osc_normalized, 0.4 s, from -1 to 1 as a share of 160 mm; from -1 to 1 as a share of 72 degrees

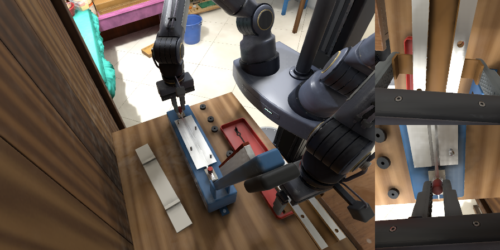R 472 -72 109, 0 0 -100, 99 -12 0, 14. L 377 373 124, 0 0 -100, 99 -13 0, 103. Base. Camera 658 457 666, -24 -60 -76, -88 47 -10

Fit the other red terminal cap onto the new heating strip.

[0.000, 0.001, -0.071, 0.000, 0.000, 0.000, 1.00, 0.000, 0.000, 0.000, 0.000, 0.000, 0.000, -0.70, 0.000, 0.000, 0.000]
